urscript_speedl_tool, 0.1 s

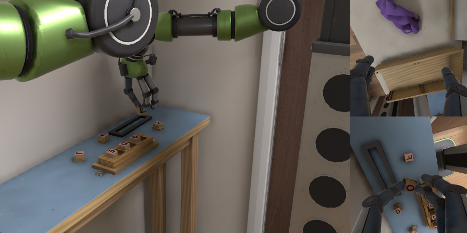R -97 392 1096, 18 98 0, 74 -13 -65, 23, tips 0 -15 146, 12 33 147, -12 18 148. L -379 265 294, -4 100 0, -64 -3 77, 126, tips 0 75 145, 12 -74 147, -12 -74 147. Base. Camera 484, 0 37 93, 100 0 0

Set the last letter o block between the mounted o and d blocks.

speedl(in_tool([-0.246, 0.082, -0.014, 0.14, 0.26, -1.11]), a=5) # right
rq_move(239) # right
set_thumb([0.000, 0.000, 0.000]) # right
set_index([0.000, 0.000, 0.000]) # right
set_middle([0.000, 0.000, 0.000]) # right
speedl(in_tool([0.000, 0.000, 0.000, 0.00, 0.00, 0.00]), a=5) # left
rq_move(0) # left
set_thumb([0.000, 0.000, 0.000]) # left
set_index([0.000, 0.000, 0.000]) # left
set_middle([0.000, 0.000, 0.000]) # left
set_base([0.000, 0.000, 0.00])
